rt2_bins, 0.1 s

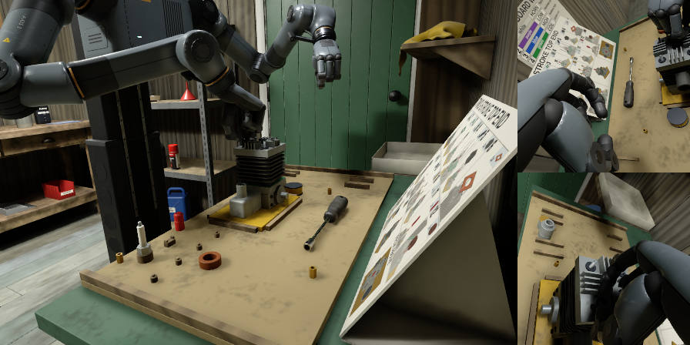R 428 -58 180, -3 1 -100, 45 89 0, 4, tips 17 31 108, 25 56 109, 6 45 64, -14 42 56. L 517 195 284, 0 0 -100, -55 84 0, 10, tips 18 -28 107, 26 -65 109, 6 -44 75, -13 -40 67. Base. Camera 848 -650 301, -53 81 -26, 84 54 -5

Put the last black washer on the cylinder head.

0 128 128 128 128 128 128 249 128 126 129 128 130 129 128 128 128 128 128 128 128 128 128 128 128 128 228 128 128 128 128 128 128 128 128 128 128 128 128 128 128 128
